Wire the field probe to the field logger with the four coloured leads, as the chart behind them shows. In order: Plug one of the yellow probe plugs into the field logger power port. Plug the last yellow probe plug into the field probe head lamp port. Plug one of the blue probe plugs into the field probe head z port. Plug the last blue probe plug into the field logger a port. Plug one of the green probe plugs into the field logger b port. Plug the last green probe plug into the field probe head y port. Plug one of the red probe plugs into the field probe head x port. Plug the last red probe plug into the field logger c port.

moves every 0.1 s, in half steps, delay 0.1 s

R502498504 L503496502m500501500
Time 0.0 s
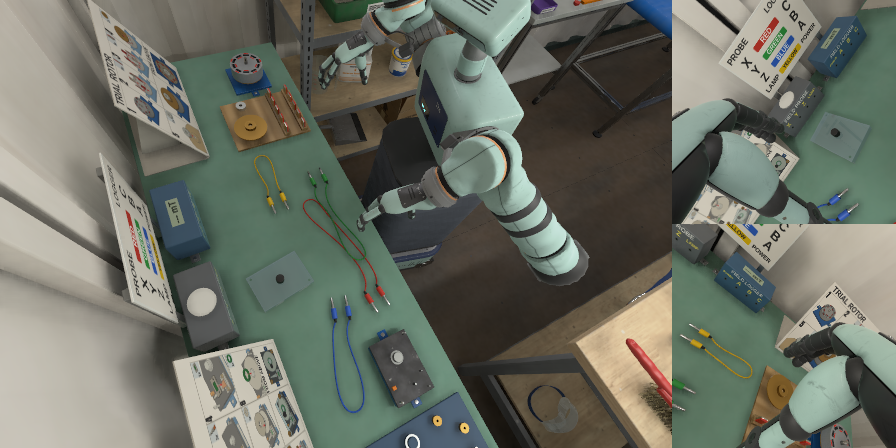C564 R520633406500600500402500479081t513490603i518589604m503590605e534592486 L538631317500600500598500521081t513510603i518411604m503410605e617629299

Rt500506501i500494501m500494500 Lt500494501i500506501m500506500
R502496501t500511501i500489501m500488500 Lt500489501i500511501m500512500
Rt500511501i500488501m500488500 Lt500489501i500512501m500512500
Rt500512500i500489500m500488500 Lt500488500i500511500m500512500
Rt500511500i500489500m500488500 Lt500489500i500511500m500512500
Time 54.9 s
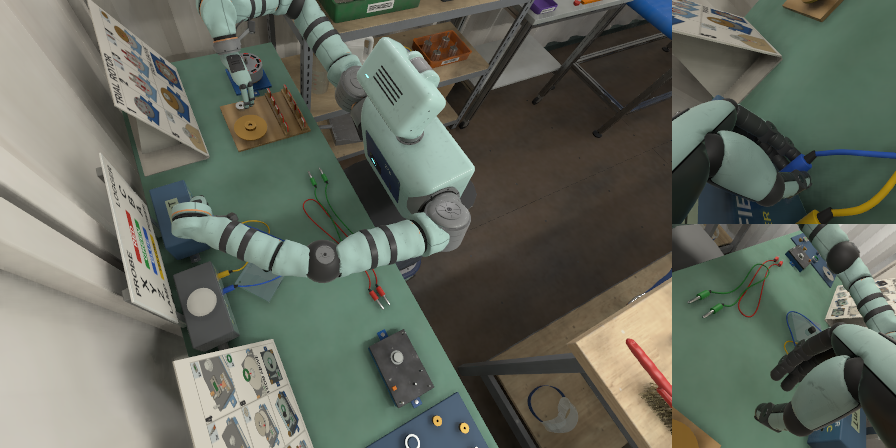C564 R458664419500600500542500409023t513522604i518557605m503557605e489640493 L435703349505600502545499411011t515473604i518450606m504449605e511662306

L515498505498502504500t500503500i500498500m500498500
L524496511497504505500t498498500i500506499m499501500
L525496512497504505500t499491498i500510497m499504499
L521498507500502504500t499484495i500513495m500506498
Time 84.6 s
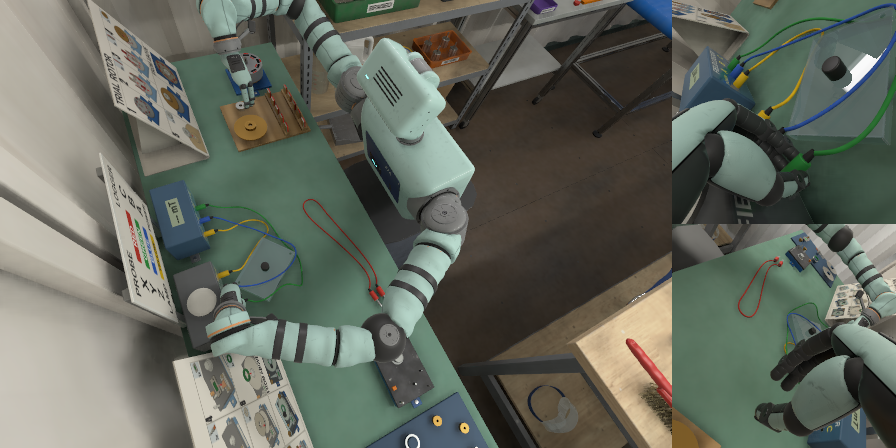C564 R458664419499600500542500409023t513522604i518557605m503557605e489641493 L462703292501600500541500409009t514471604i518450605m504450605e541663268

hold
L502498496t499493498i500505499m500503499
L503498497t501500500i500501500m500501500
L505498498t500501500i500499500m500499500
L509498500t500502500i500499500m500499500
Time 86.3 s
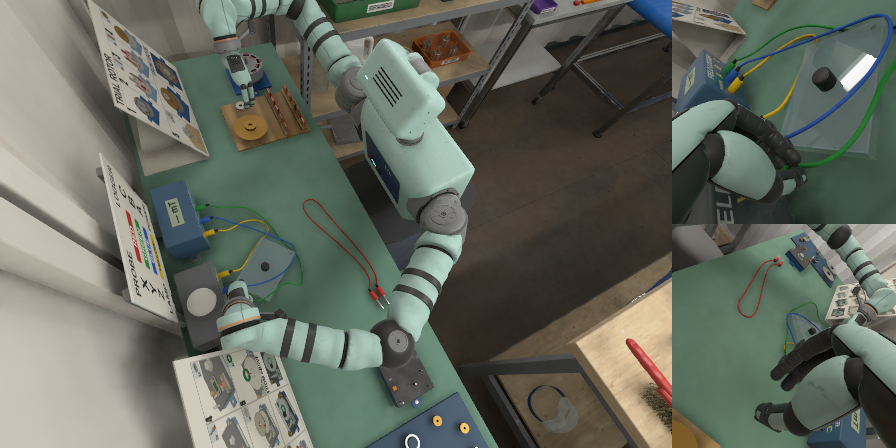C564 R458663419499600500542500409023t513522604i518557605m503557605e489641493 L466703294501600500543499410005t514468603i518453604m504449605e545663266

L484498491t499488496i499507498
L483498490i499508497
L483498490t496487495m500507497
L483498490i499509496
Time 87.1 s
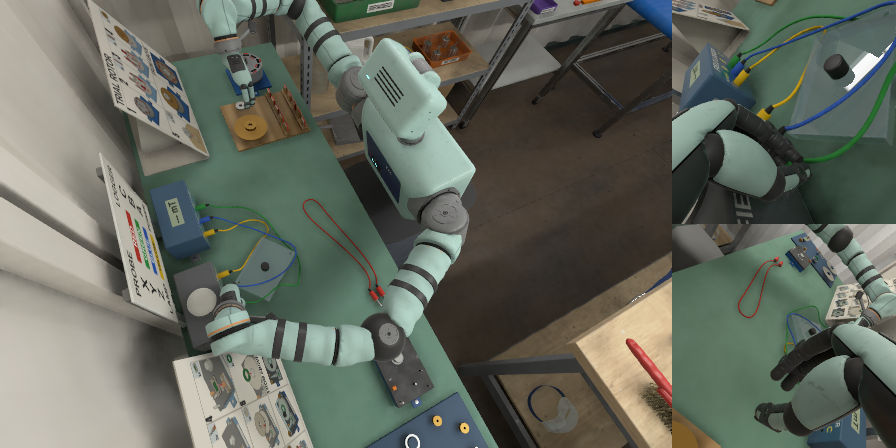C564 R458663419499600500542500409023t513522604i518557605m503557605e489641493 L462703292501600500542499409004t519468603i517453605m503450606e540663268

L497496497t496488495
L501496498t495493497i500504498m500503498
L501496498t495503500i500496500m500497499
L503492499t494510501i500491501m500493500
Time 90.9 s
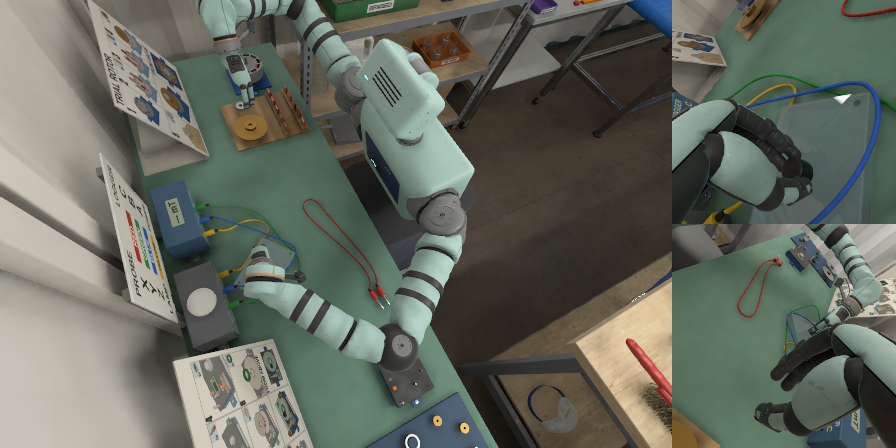C564 R458664419500600500542500409023t513522604i518557605m503557605e489641493 L475706317500600500537500407015t513477604i519449606m504449605e547665264

L517496486500532500500m500503499
L517498486500534500500
L517498486500534500500t501486497i499510497
L517496486500534500500t501485496i499511496m500505498
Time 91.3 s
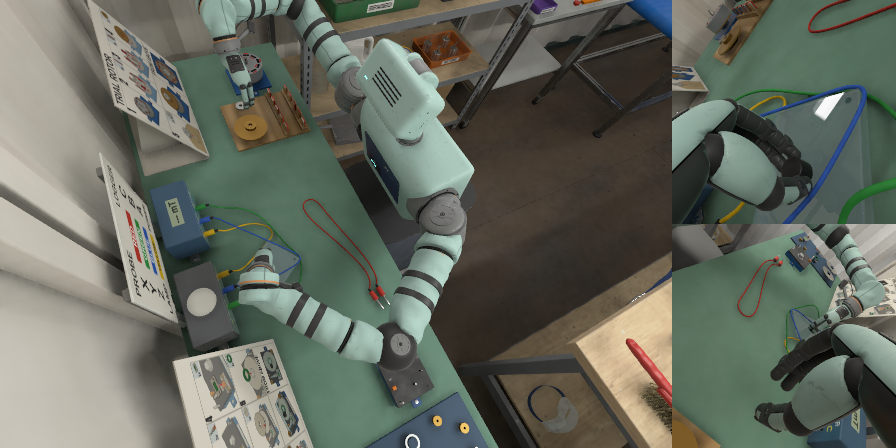C564 R458664419500600500542500409023t513522604i518557605m503557605e489641493 L478706314500600500515500401015t514476604i518449606m503449605e547665264

L519496487500532500500t501484495i499511496
L518496489500530500500t501483494i499511496m500507497
L514496493498520499500m501507497
L508498497t502485495i499506498
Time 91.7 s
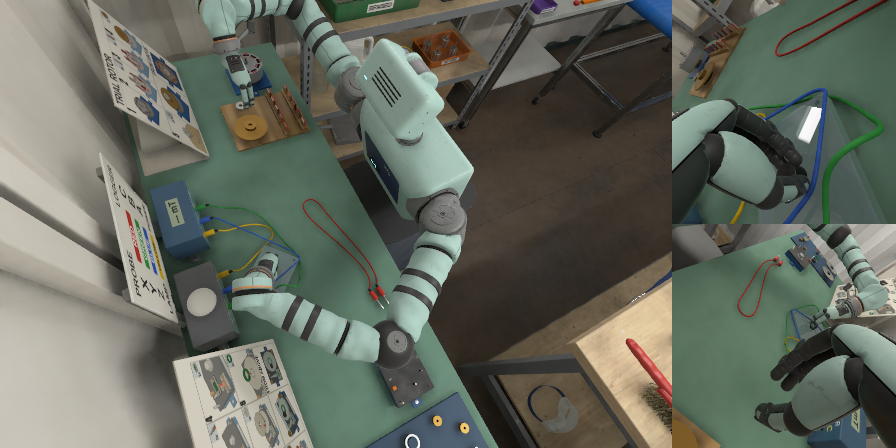C564 R458664419500600500542500409023t513522604i518557605m503557605e489641493 L480706311500600500494500400011t512475604i518454604m503448606e545663265

Lt502491497i500499500m501504498
Lt500503500i500487502m500496499
Lt500511501i500483502m500491499
Lt500513501i500481502m500491499
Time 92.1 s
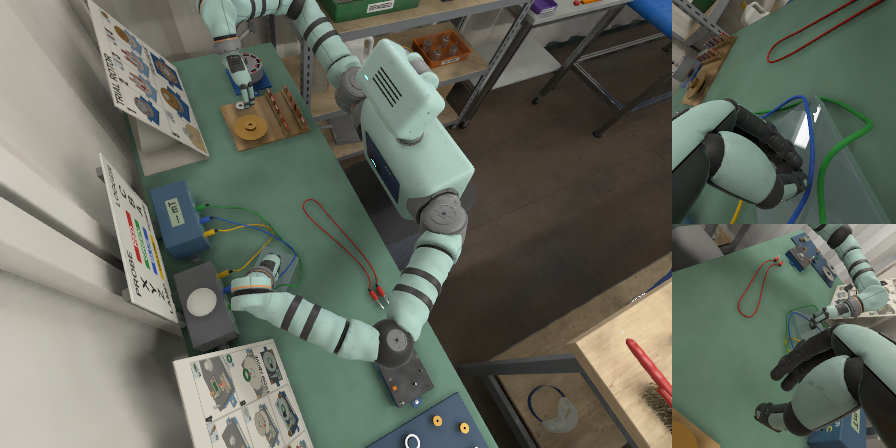C564 R458664419499600500542500409023t513522604i518557605m503557605e489641493 L482706311500600500488500401008t513472603i518457603m503446606e545663266

Li500489501
Lt500505500m500498500
Lt500501500
L503494499
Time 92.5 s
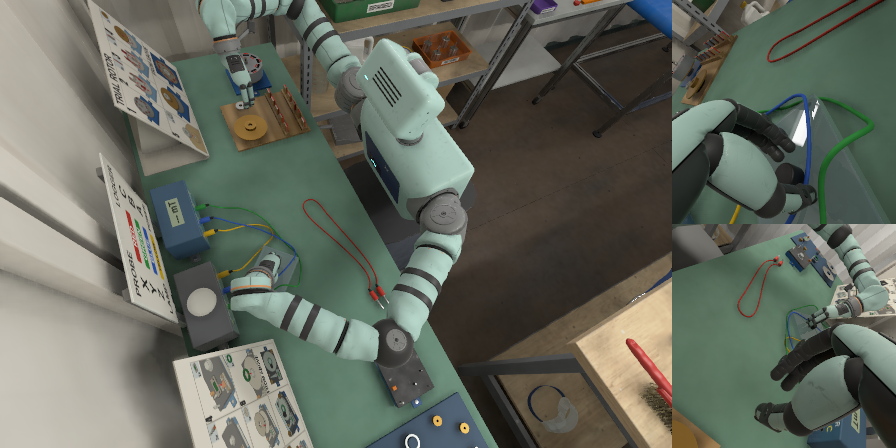C564 R458664419500600500542500409023t513522604i518557605m503557605e489641493 L482706311500600499488499401035t513484604i518437606m503437605e545663266

L503486499
L502476501
L502464501
L503462499
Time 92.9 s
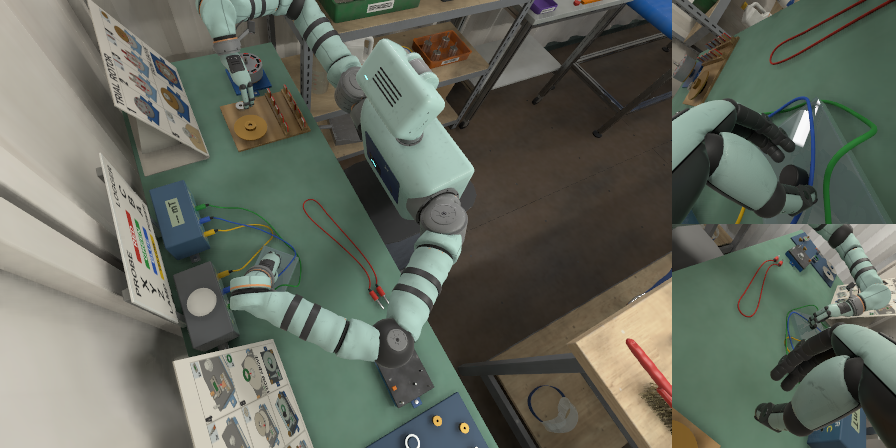C564 R458664419500600500542500409023t513522604i518557605m503557605e489641493 L482704311500600499488499401035t513484604i518437606m503437605e545662266

L504474500
hold
L502498501
hold
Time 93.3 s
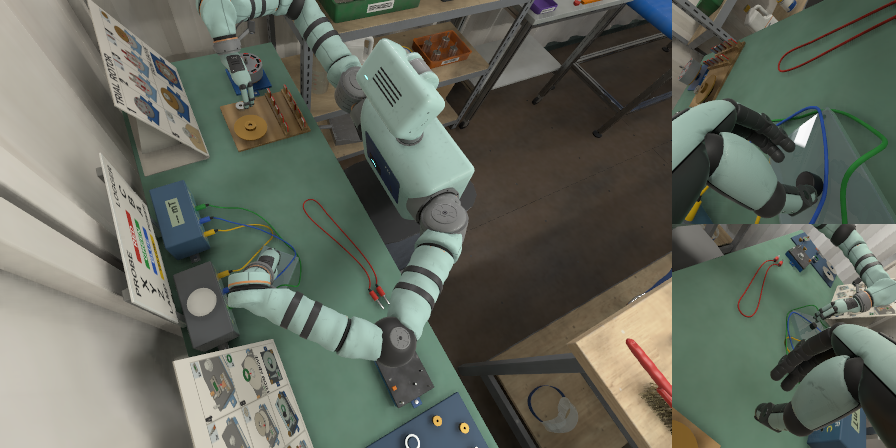C564 R458664419500600500542500409023t513522604i518557605m503557605e489641493 L482698311500600499488499401035t513484604i518437606m503437605e545659266

L502498501500504500500t500501500m500499500
L497502501500526500500
L493506501500552500500
L492508503500562500500
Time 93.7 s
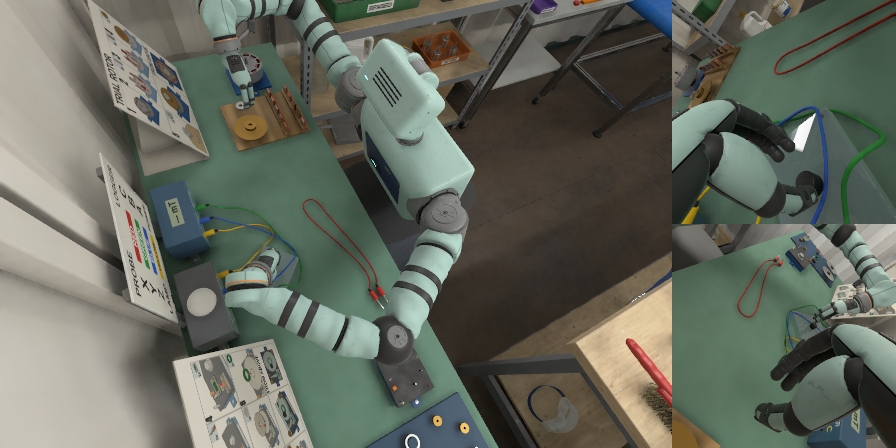C564 R458664419500600500542500409023t513522604i518557605m503557605e489641493 L481698311500600499484499401035t513484604i518437606m503437605e542659267

L495510502500564500500
L497512501500564500500
L500512500500560500500
L502516501498538499500
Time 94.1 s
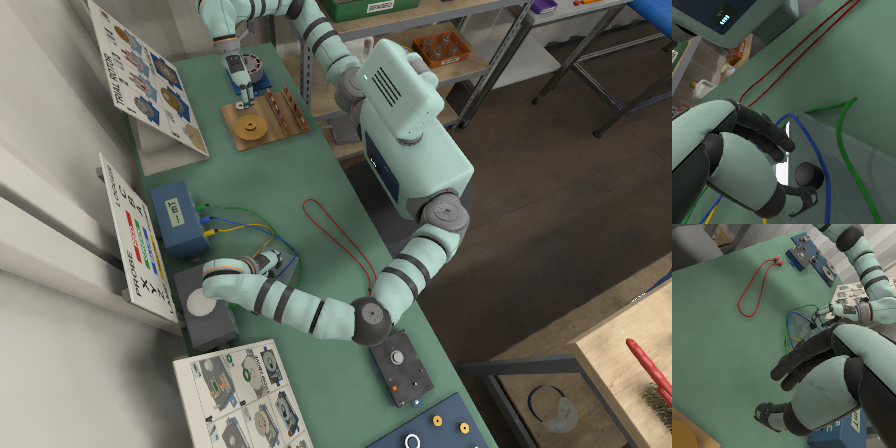C564 R458664419500600500542500409023t513522604i518557605m503557605e489641493 L479701311500600500441500419036t513485604i518437606m503436605e532655276

L504520502
L504516500
L505510498t500497500i500504500m500502500
L503504499t500495500i500506500m500505500
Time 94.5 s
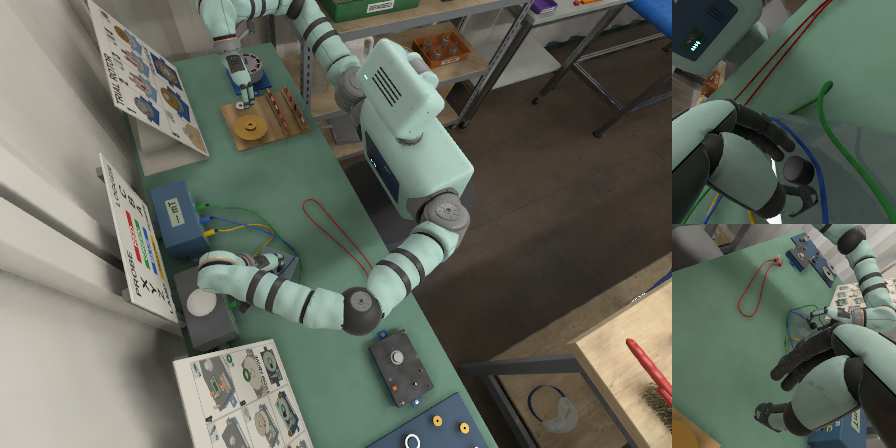C564 R458664419500600500542500409023t513522604i518557605m503557605e489641493 L479706311501600500425500434036t513485604i518437606m503436605e528655279

Li500506500
Lt500496500i500507499m500505500
Lt500496500i500507499m500505500
Li500506500m500505500
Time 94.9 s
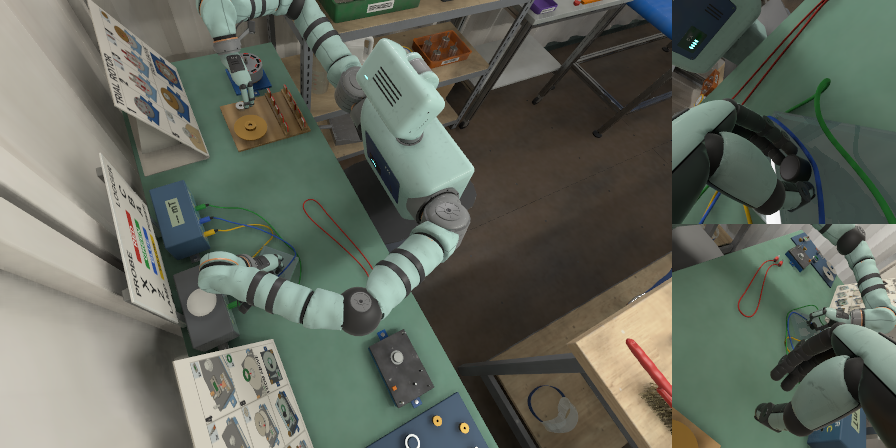C564 R458664419499600500542500409023t513522604i518557605m503557605e489641493 L479706311501600499425500434027t513481604i518442606m503441605e528655279

Lt500496500i500500501m500505500
Lt500496500i500499500m500505500
Lt500501500m500505500
Lm500505500
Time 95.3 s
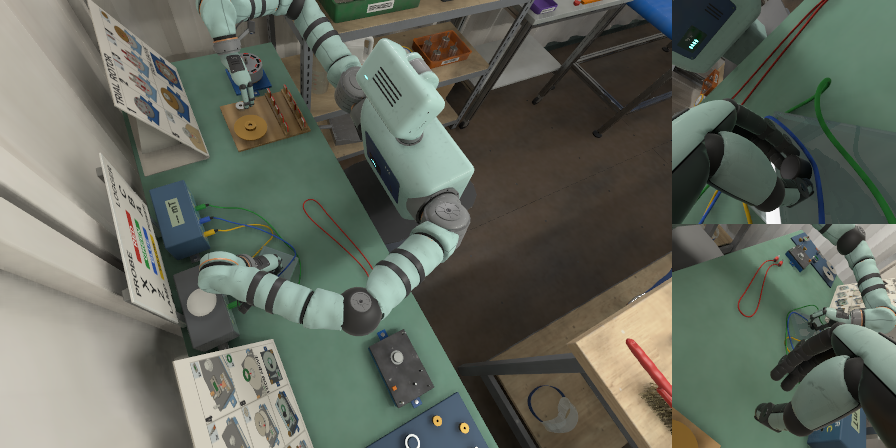C564 R458664419500600500542500409023t513522604i518557605m503557605e489641493 L479706311501600499425500434019t513478605i518446606m503447605e528655279

Li500499500m500503500
Lt500491498i500505499m500502499
Lt501484496i499510497m501503498
Lt500489498i500507499m501501499
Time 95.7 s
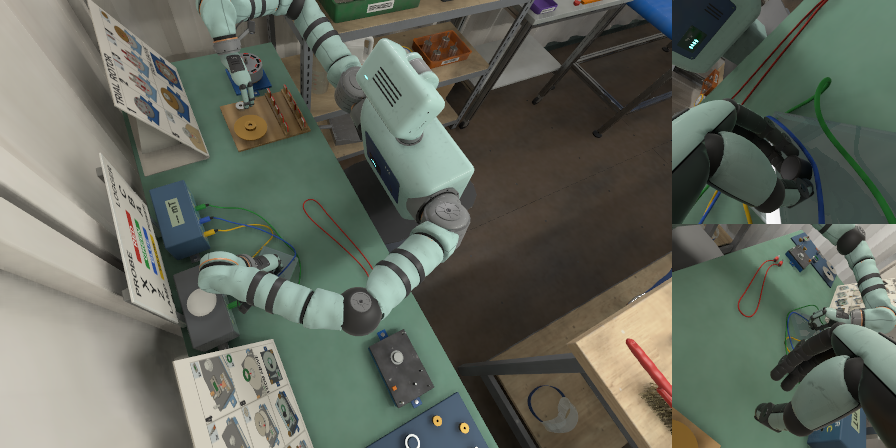C564 R458664419500600500542500409023t513522604i518557605m503557605e489641493 L479706311501600499425500434016t513477604i518447605m503450605e528655279

L504498500500502500500i500506499m500503499
L504498500502514501500t501489497i500507498m500504498
L503498497502526501500t501486496i499508497m500505498
L503498497500530500500t501484495i499510496
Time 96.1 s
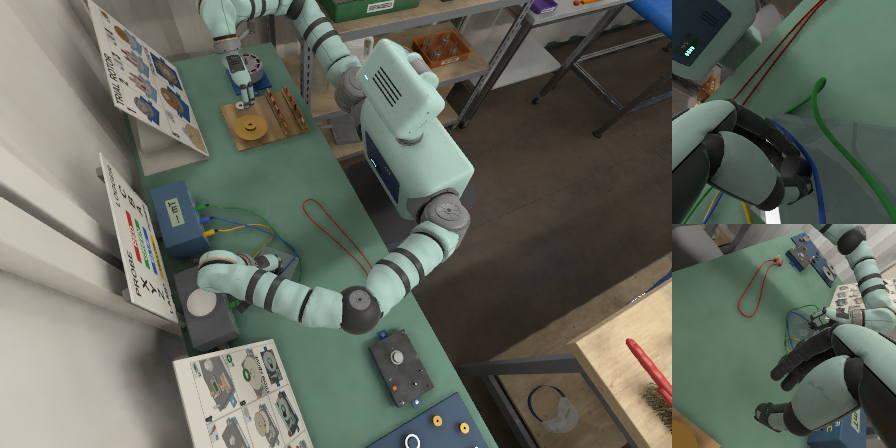C564 R458664419500600500542500409023t513522604i518557605m503557605e489641493 L479706311501600500420501440015t514476604i518448605m503450605e528655280

L503498497500530500500t500487496i499509497
L503498497499530502500t500486496
L503498497499532502500t500483495i500511496m500505498
L505498498500532500500t501482494i500512496
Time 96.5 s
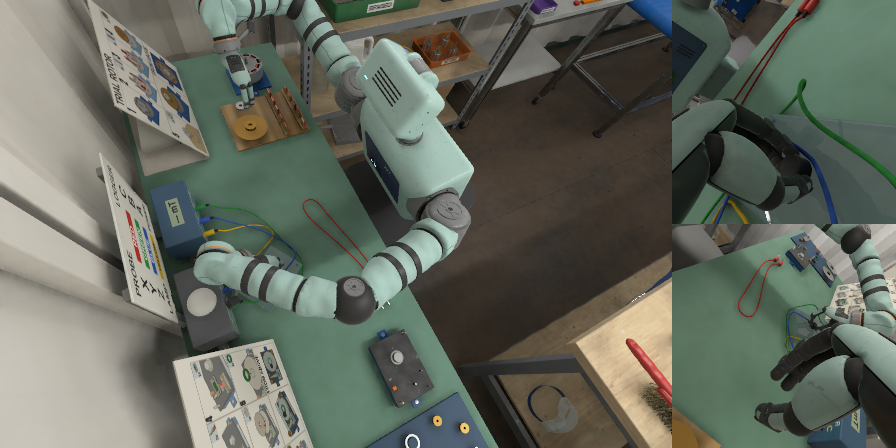C564 R458664419500600500542500409023t513522604i518557605m503557605e489641493 L479706311500600500410500457014t514476604i517447605m503450605e525651284

L505498498500530500500t501480494i499513496m501506498
L503498497500530500500t500482494i499511496m501505498
L503498497500530500500t500485496i499510497m501504498
L503498497498518499500m500505498
